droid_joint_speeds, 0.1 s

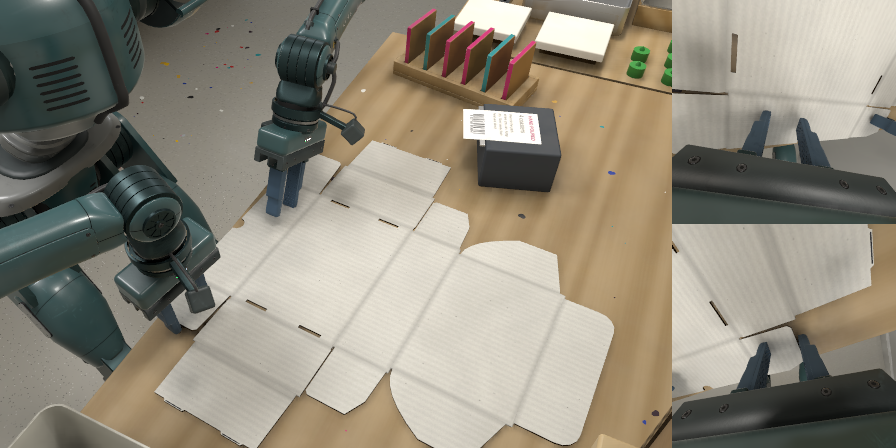R joints 91 51 -96 121 -88 80 -102, 371 -164 18, -4 10 -99, -16 -98 -10, 38. L joints 90 42 -97 121 91 -63 77, 371 56 22, 0 -37 -93, -1 -93 36, 35. Torso joints 292. Base. Camera 777 -485 660, -35 61 -71, 87 50 0

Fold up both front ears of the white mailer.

[0.05, -0.06, 0.09, -0.19, 0.33, 0.17, 0.03, 0.67, 0.00, 0.00, 0.00, 0.00, 0.00, 0.00, 0.01, 0.68, 0.000, 0.000, 0.000, 0.00]
